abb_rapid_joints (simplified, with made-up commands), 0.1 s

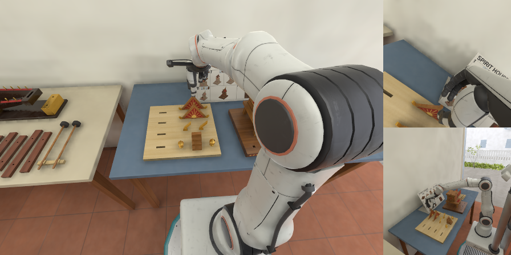R joints -10 4 105 -20 41 4, 649 102 137, -1 0 -100, 100 1 -1, 36, tips 21 38 176, 34 95 178, 9 95 178, -14 57 94, -31 56 85. Torso joints 354. Base. Head -4 51. Camera 17 151 615, 63 -4 -78, -7 -100 0
MoveAbsJ [-9.7,3.8,105.1,-19.7,40.7,4.3], v10, fine, tool0;
g_MoveTo 35.7;
Set_thumb [21.1,38.1,176.5];
Set_index [33.6,95.1,177.9];
Set_middle [8.7,95.1,178.1];
Set_ring [-13.9,57.2,94.3];
Set_little [-30.5,55.6,84.8];
Set_torso [353.8];
Set_base [0.0,0.0,0.0];
Set_head [-4.0,50.9];

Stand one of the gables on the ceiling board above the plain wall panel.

MoveAbsJ [-9.6,4.8,108.2,-20.1,35.8,7.6], v200, fine, tool0;
g_MoveTo 30.4;
Set_thumb [21.7,43.7,175.5];
Set_index [33.6,92.5,177.4];
Set_middle [8.8,92.3,177.1];
Set_ring [-13.9,57.2,92.3];
Set_little [-29.7,55.6,84.7];
Set_base [0.0,-0.1,0.0];
